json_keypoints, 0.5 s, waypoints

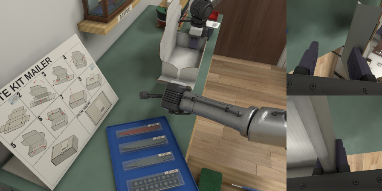R 531 90 887, 5 0 -100, 27 -96 1, 9. L 423 476 895, 34 -70 -63, 17 -61 77, 56. Base. Camera 158 1059 1451, 42 -62 -66, -82 -57 0
{"right": {"points": [524.5, 89.8, 1006.5, 527.2, 104.1, 886.5, 535.0, 76.0, 886.8]}, "left": {"points": [382.3, 559.9, 970.3, 429.6, 453.1, 923.6, 416.7, 499.5, 865.4]}, "base": [0.0, 0.0, 0.000]}

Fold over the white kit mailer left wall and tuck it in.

{"right": {"points": [524.0, 89.5, 947.2, 526.5, 104.7, 827.5, 533.8, 78.6, 827.3]}, "left": {"points": [401.1, 461.8, 952.6, 455.0, 358.4, 905.2, 441.9, 405.9, 847.5]}}
